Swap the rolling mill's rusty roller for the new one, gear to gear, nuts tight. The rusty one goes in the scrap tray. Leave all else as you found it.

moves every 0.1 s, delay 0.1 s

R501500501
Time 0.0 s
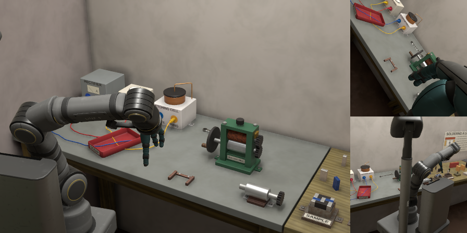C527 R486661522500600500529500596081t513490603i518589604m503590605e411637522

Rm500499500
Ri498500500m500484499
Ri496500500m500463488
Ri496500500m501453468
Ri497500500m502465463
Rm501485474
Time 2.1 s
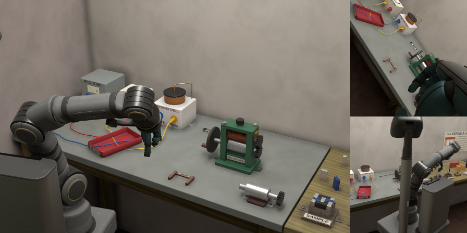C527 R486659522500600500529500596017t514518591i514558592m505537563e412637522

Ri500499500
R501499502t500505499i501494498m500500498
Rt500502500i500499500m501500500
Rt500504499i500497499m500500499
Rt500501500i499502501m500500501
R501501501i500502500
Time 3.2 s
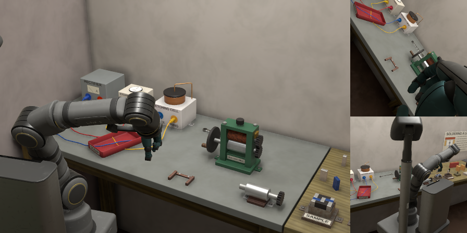C527 R486663522500600500528500596012t514522590i514557591m505537562e412641522

R501517502e501519500
hold
hold
hold
hold
B501497498
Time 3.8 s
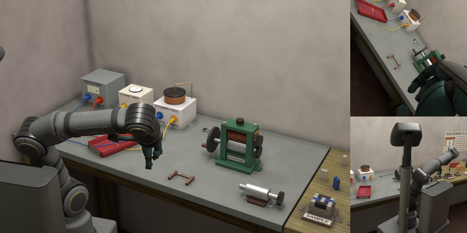C527 R486670522500600500528500596013t514522590i514557591m505537563e412648522

B503488493
B506474486
B510461478
B512450472
B514442466
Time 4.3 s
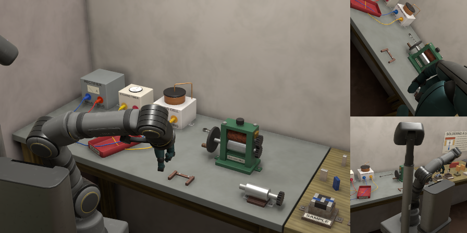C527 R497670519500600500533500595013t514522590i514557591m505537563e420648522

R501500500 B515435463
B516432461
B516432462
B515435463
B514441466
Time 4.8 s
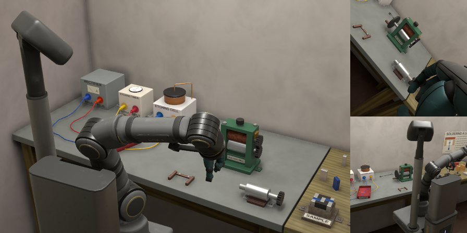C527 R528670506500600500544500590013t514522590i514557591m505537563e451648518

B512449471
B510460477
B507472484
B503486491
hold
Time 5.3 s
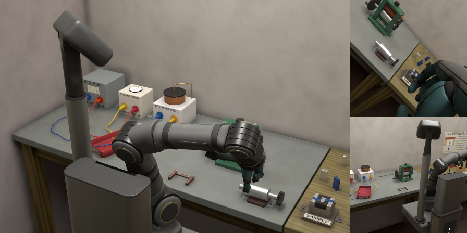C527 R546670495500600500551500586013t514522590i514557591m505537563e474648513

hold
hold
hold
hold
hold
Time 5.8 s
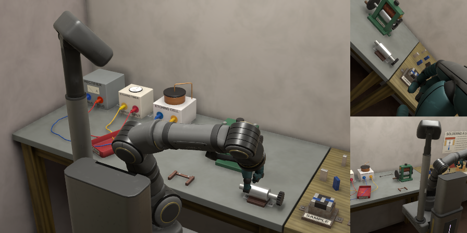C527 R547670495500600500552500585013t514522590i514557591m505537563e475648513

hold
R503499504499501501500
R506499509498502504500
R511498517495504507500e507497504
R516497526493507511500e510496506
R521496536490510513500e512496508
R525496546487514515500e516494513
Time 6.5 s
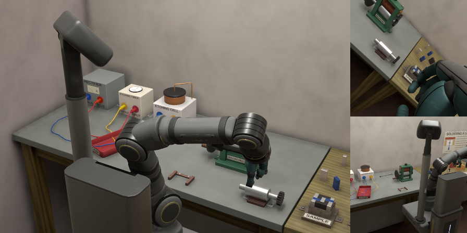C527 R549669499494600496555507583013t514522590i514557591m505537563e477647514

R528497557484517514500e519494516
R530498567481520512500e520494519
R530500578480522509500e521495522
R528502587479524504500
R525505596480525499500
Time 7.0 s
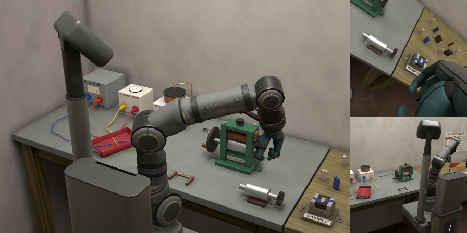C527 R560668524470593477570538560013t514522590i514557591m505537563e485645521

R519509604483525493500
R513512610487524488500
R505515613491522484500
R496516614496519481500
R487518612502517479500
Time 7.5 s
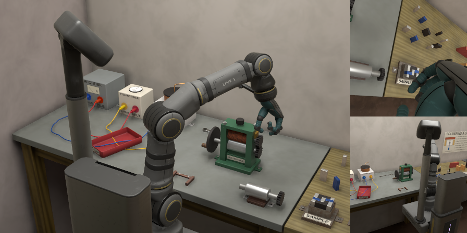C527 R567672566471590466589538525013t514522590i514557591m505537563e493644533

R478517608508514479500
R470517601512511481500e507504525
R465515593515509484500
R463513581516507487500
R463510569517505490500
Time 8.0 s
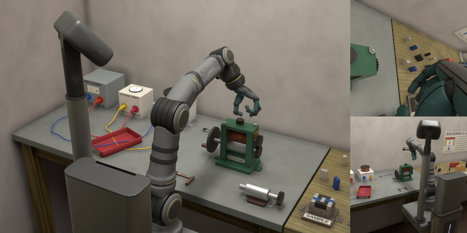C527 R557679609492598480599510510013t514522590i514557591m505537563e497645545

R466508556515503493500
R472506543513502496500e502503510
R480504529510502498500e503502506
R489502516
hold
